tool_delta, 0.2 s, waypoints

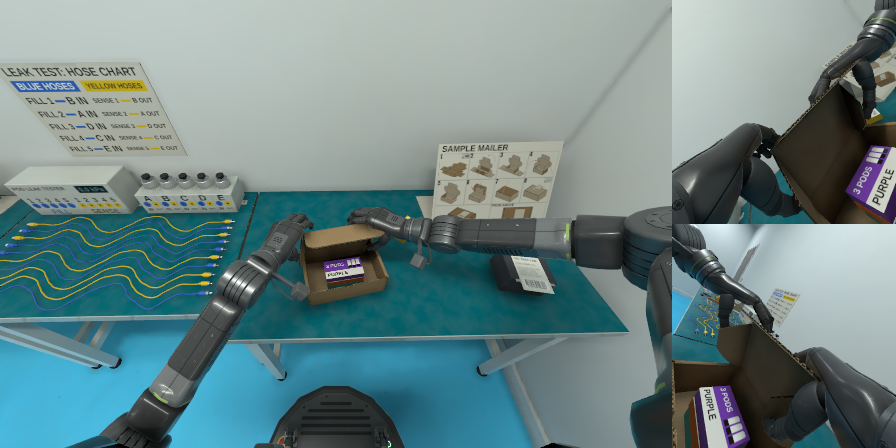R 66 521 426, -52 82 22, -68 -56 47, 67, tips 15 5 124, 21 86 126, 4 89 125, -13 89 121, -27 89 109. L -86 506 399, 20 81 55, -30 58 -75, 70, tips 12 -4 124, 21 -88 126, 4 -89 126, -13 -89 122, -28 -90 109. Base. Head 0 47. Camera 677, 0 74 67, 100 0 0

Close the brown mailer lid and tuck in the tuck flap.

R500498503501500500498t501501501i500498500m500499500r500499500l500501500 L514496504500501502498t505498500i500499500r500499500l500499500 B500500500
